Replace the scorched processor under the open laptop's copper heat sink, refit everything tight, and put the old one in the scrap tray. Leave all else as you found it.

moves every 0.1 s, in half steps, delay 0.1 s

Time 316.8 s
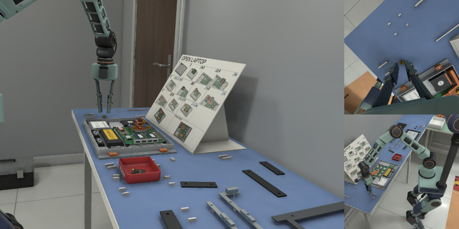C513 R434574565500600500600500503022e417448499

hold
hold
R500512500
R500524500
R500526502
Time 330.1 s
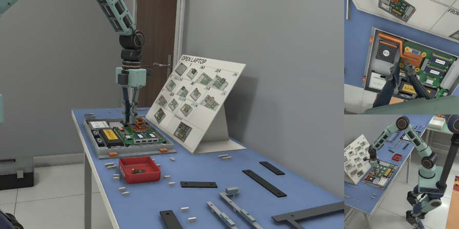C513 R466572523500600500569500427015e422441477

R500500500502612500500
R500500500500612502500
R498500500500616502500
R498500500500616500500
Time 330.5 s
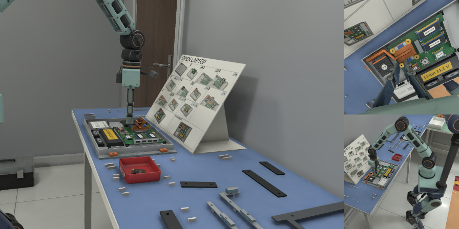C513 R466572522500600500501500400015e418440482

R498500501500614500500
R498500501500614500500e481498526
R498500501500608500500
R500500502500580500500
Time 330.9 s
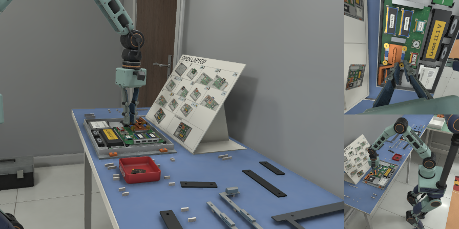C513 R466573522500600500419500442015e413439490

R500500502500548500510
R500500502500522500506
R500500500
hold
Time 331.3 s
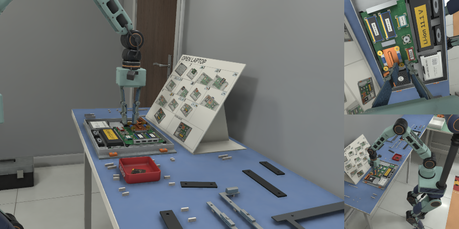C513 R465572522500600500408500462021e412440492

hold
hold
R500500500500454500500
R500498500500408500500
R500498498500388500500
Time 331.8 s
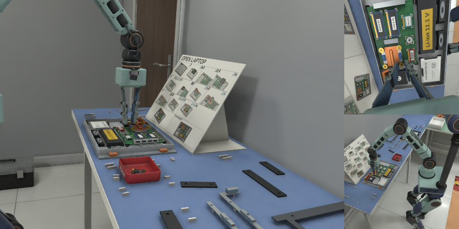C513 R465572523500600500426500433021e413439490

R500500500500390500500
R500500500500390500500
R500500500500390500500
R500500500500390500500e524504463
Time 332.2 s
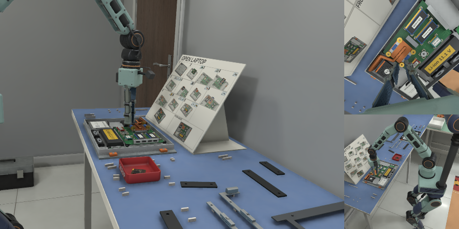C513 R465572523500600500500500400021e417440483

R500500500500390500500
R500500498500388500500
R500502500500388500500
R500502500500388500500
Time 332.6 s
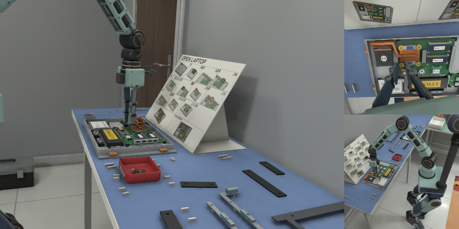C513 R465572522500600500575500433021e422441476

R500500500500392500500
R500500500500390500500
R500500500500388500500e524516463
R500500500500390500500
